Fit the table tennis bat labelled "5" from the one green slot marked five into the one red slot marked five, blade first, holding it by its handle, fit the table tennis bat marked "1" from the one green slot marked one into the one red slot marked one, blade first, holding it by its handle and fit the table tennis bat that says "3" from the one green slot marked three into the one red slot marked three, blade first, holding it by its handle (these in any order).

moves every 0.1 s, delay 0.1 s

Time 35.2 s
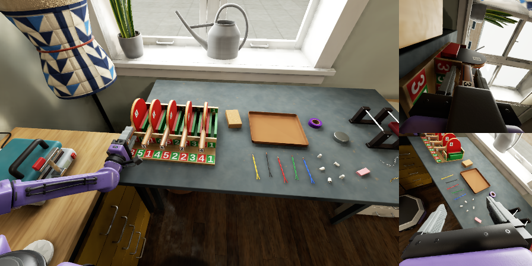C547 R638579306452560563549459577094e630584205 L428635380513499599500400499045e375584278

L496500458
L494499445
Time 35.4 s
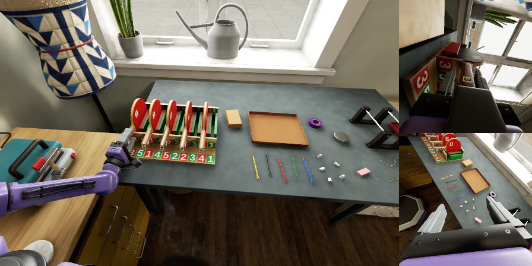C547 R638579306452560563549459577094e630584204 L427636376513499599500400499045e374583276

L494496445
L495490451
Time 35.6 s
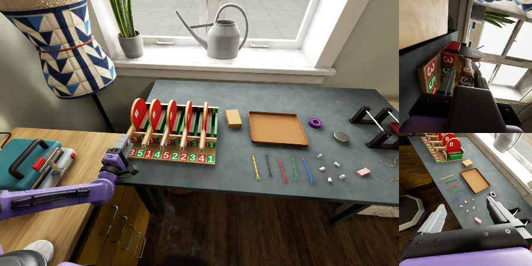C547 R638579306452560563549459577094e630584205 L426636367513499599500400499045e372581272

L496476464
L498463475
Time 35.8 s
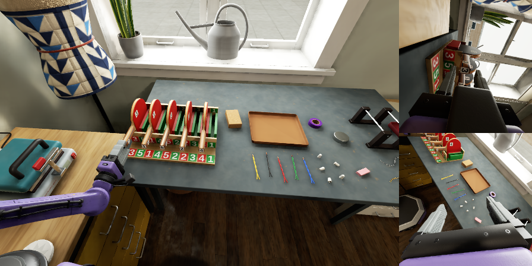C547 R638579306452560563549459577094e630584205 L426634360513499599500400499045e370579267

L499452483
L499450487500500500540e495474461
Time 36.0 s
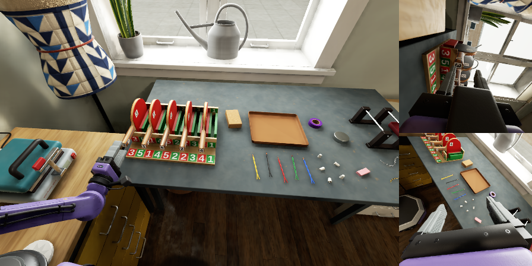C547 R638579306452560563549459577094e630584205 L425628356513499599500400499045e369576261

L499460490500500500540
L500473494500500500535
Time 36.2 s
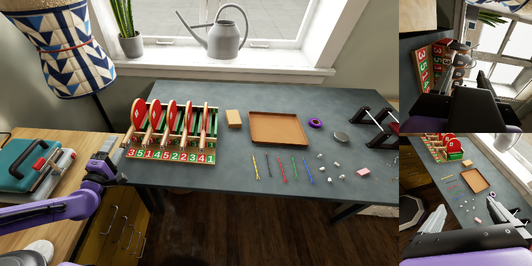C547 R638579306452560563549459577094e630584205 L425620354513500599500400500074e368572255

hold
L500494500
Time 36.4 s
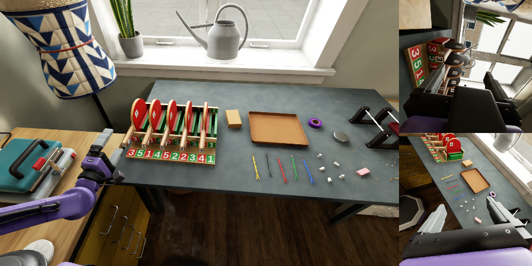C547 R638579306452560563549459577094e630584205 L425616353513500599500400500094e367569252

hold
hold
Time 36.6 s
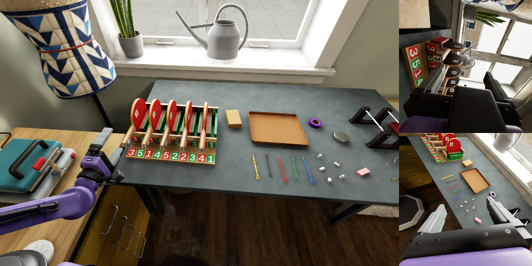C547 R638579306452560563549459577094e630584205 L425616353513500599500400500094e367568250

hold
hold
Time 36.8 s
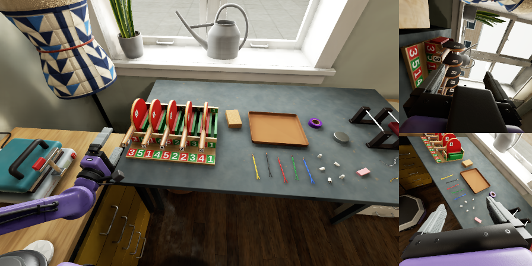C547 R638579306452560563549459577094e630584205 L425615353513500599500400500094e367568250

hold
hold
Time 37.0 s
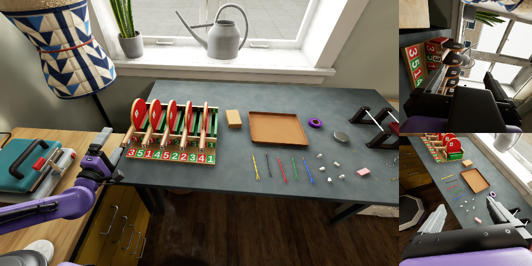C547 R638579306452560563549459577094e630584205 L425615353513500599500400500094e367568250

hold
hold
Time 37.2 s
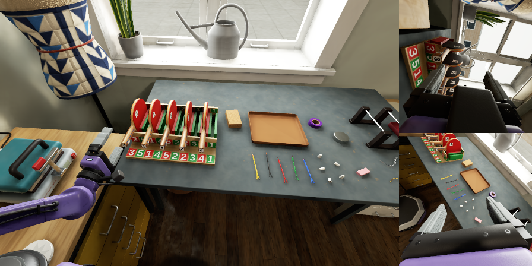C547 R638579306452560563549459577094e630584205 L425615353513500599500400500094e367568250

hold
hold
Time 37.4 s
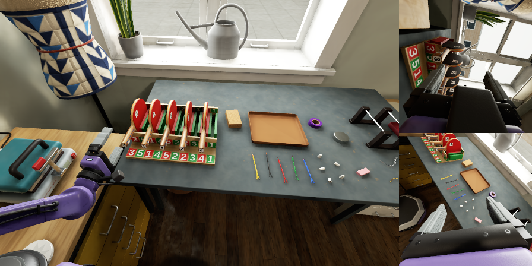C547 R638579306452560563549459577094e630584205 L425615353513500599500400500094e367568250

done
